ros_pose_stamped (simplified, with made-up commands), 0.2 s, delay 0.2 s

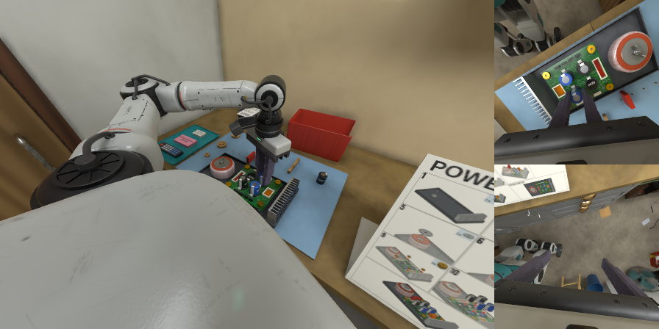R 274 -417 216, 0 0 -100, 0 -100 0, 128. L 352 348 60, 0 0 -100, 0 100 0, 27. Base. Head 58 42. Camera 114 70 440, 40 63 -67, 84 -54 0
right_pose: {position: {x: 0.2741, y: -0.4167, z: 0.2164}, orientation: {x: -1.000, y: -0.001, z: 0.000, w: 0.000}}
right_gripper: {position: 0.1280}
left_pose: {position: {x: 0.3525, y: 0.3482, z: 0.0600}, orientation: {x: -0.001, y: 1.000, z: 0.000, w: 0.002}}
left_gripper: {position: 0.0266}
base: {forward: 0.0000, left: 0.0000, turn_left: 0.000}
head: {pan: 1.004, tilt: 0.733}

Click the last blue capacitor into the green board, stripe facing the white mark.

right_pose: {position: {x: 0.2750, y: -0.4161, z: 0.2164}, orientation: {x: -1.000, y: -0.001, z: 0.000, w: 0.000}}
left_pose: {position: {x: 0.3531, y: 0.3489, z: 0.0457}, orientation: {x: -0.001, y: 1.000, z: 0.000, w: 0.002}}
left_gripper: {position: 0.0005}
base: {forward: 0.0001, left: 0.0000, turn_left: 0.000}
head: {pan: 1.002, tilt: 0.733}
